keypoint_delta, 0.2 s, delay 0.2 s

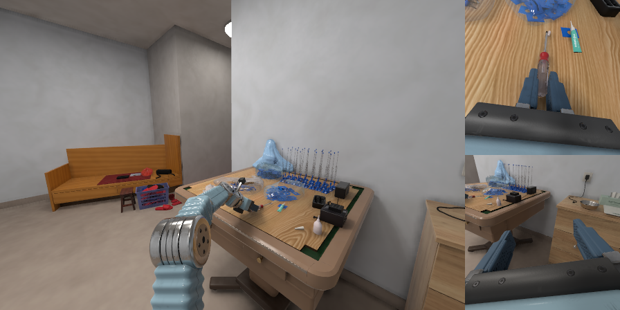R 425 250 -32, 33 7 94, 92 -27 -30, 94. L 101 392 747, 63 55 55, 66 0 -75, 18. Camera 420, 0 18 98, 100 0 0

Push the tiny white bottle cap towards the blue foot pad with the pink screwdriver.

R500500500500500500500500500 L543499459457502548475502514
